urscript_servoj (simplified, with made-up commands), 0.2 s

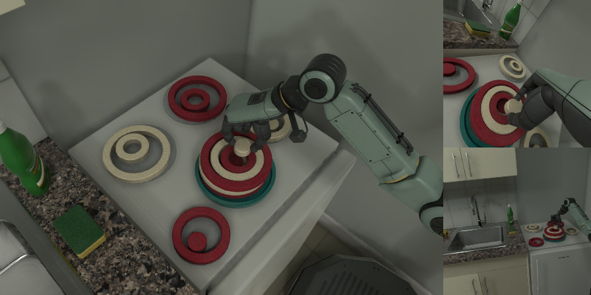R joints -1 5 116 9 -85 -14, 580 57 967, 0 0 -100, 96 28 0, 20, tips 19 28 148, 20 81 150, 8 52 82, -13 50 72. Torso joints 740. Base. Camera 358 485 1614, 32 -49 -81, -81 -59 3
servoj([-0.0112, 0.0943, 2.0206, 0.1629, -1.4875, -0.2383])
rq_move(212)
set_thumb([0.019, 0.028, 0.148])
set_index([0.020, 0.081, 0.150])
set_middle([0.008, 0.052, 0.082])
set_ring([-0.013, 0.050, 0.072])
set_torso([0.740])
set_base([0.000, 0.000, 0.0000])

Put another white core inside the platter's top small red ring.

servoj([-0.0381, 0.0898, 2.0133, 0.1571, -1.4711, -0.2182])
rq_move(245)
set_thumb([0.021, 0.033, 0.148])
set_index([0.021, 0.076, 0.149])
set_middle([0.008, 0.052, 0.083])
